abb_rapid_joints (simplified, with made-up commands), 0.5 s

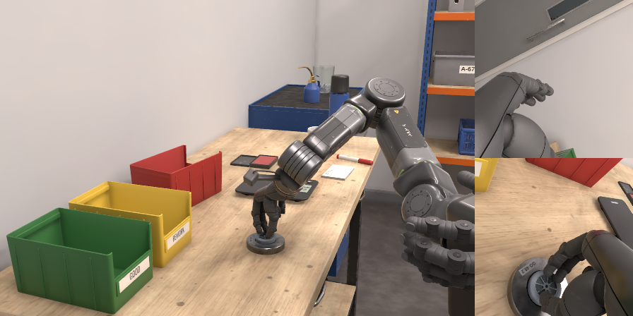R joints 42 124 -33 136 -101 89 -60, 272 -504 40, 4 -1 -100, 0 -100 1, 18, tips 15 32 123, 24 65 125, 6 65 124, -10 40 66, -21 39 60. L joints 84 32 -12 144 54 -97 146, 384 107 352, 40 -91 14, -91 -38 17, 96, tips 15 12 123, 21 -106 124, 4 -106 125, -13 -107 122, -28 -104 102. Torso joints 182. Camera 756 451 545, -38 -88 -29, -92 40 -1
T_ROB_R: MoveAbsJ [41.9,124.3,-32.6,136.0,-101.1,88.9,-60.2], v10, fine, tool0;
T_ROB_R: g_MoveTo 18.1;
T_ROB_R: Set_thumb [15.0,31.7,122.8];
T_ROB_R: Set_index [23.7,64.9,125.0];
T_ROB_R: Set_middle [6.0,64.7,124.2];
T_ROB_R: Set_ring [-9.9,40.4,65.9];
T_ROB_R: Set_little [-21.3,38.8,59.7];
T_ROB_L: MoveAbsJ [84.5,32.3,-11.7,143.8,54.1,-97.0,146.0], v10, fine, tool0;
T_ROB_L: g_MoveTo 96.0;
T_ROB_L: Set_thumb [15.0,11.9,123.1];
T_ROB_L: Set_index [21.1,-105.6,124.2];
T_ROB_L: Set_middle [4.0,-106.2,125.3];
T_ROB_L: Set_ring [-12.6,-106.9,121.5];
T_ROB_L: Set_little [-28.2,-104.4,102.2];
Set_torso [182.1];

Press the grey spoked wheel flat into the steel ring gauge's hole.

T_ROB_R: MoveAbsJ [41.9,124.5,-33.0,136.4,-100.8,88.7,-60.2], v20, fine, tool0;
T_ROB_R: g_MoveTo 0.0;
T_ROB_R: Set_thumb [15.7,42.3,120.4];
T_ROB_R: Set_index [22.7,58.1,123.8];
T_ROB_R: Set_middle [6.0,58.5,122.9];
T_ROB_R: Set_ring [-9.8,40.4,60.6];
T_ROB_R: Set_little [-20.2,39.9,54.4];
T_ROB_L: MoveAbsJ [85.0,32.2,-11.7,143.6,54.3,-97.2,146.1], v20, fine, tool0;
Set_torso [181.1];
